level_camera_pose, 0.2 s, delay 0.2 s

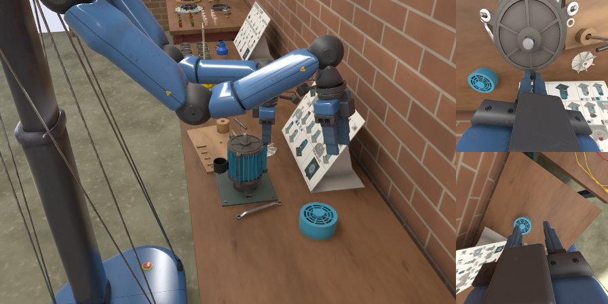R 252 540 848, 20 97 -17, -64 0 -77, 46. L 110 712 1170, 0 100 -1, 9 1 100, 10. Base. Camera 906, -1 55 84, 100 2 0
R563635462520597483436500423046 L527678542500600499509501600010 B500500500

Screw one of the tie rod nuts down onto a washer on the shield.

L527678542500600499504501600025
